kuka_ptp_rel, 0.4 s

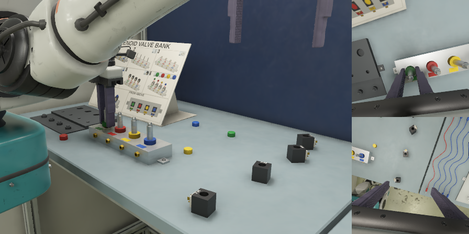R joints 163 63 -132 92 -61 115 -156, 360 -420 309, 0 0 -100, 0 -100 0, 128. L joints 103 29 -104 98 100 -80 53, 461 113 41, 0 0 -100, -23 -97 0, 31. Torso joints 356. Base. Camera -188 -635 339, 77 58 -28, 60 -80 1

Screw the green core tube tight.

R: PTP_REL {A1 -0.01, A2 -0.25, A3 0.07, A4 -0.36, A5 0.12, A6 0.15, A7 -0.13}
L: PTP_REL {A1 -1.05, A2 0.05, A3 1.64, A4 -0.30, A5 -0.68, A6 -1.49, A7 -46.56}
L: GRIP(0.0)
SET_torso({t1 -1.9})
